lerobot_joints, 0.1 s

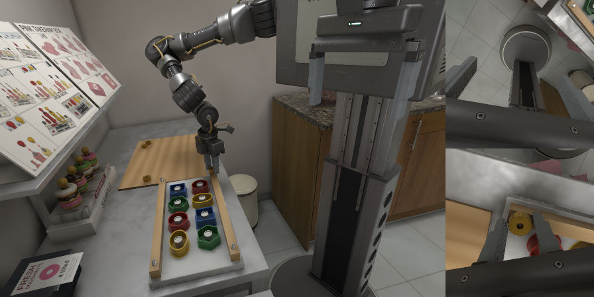R joints 72 55 -120 130 -60 -36 158, 283 -335 66, 0 0 -100, -2 100 0, 36. L joints 139 17 -115 144 -48 21 -146, 321 138 396, 0 0 -100, 0 -100 0, 110. Torso joints 895. Base. Camera 681 302 506, -52 -73 -44, -79 61 -8
{"right_j1.pos": 71.9, "right_j2.pos": 54.6, "right_j3.pos": -119.9, "right_j4.pos": 130.5, "right_j5.pos": -59.7, "right_j6.pos": -35.8, "right_j7.pos": 157.7, "right_grip.pos": 33, "left_j1.pos": 139.0, "left_j2.pos": 17.0, "left_j3.pos": -115.2, "left_j4.pos": 143.5, "left_j5.pos": -47.6, "left_j6.pos": 21.5, "left_j7.pos": -145.9, "left_grip.pos": 100, "t1.pos": 895.0, "forward.pos": 0.0, "left.pos": 0.0, "turn_left.pos": 0.0}

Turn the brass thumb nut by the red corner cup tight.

{"right_j1.pos": 71.5, "right_j2.pos": 54.6, "right_j3.pos": -119.2, "right_j4.pos": 130.5, "right_j5.pos": -60.2, "right_j6.pos": -36.0, "right_j7.pos": 129.4, "right_grip.pos": 33, "left_j1.pos": 139.0, "left_j2.pos": 16.9, "left_j3.pos": -115.2, "left_j4.pos": 143.5, "left_j5.pos": -47.6, "left_j6.pos": 21.5, "left_j7.pos": -145.8, "left_grip.pos": 100, "t1.pos": 894.9, "forward.pos": 0.0, "left.pos": 0.0, "turn_left.pos": 0.0}
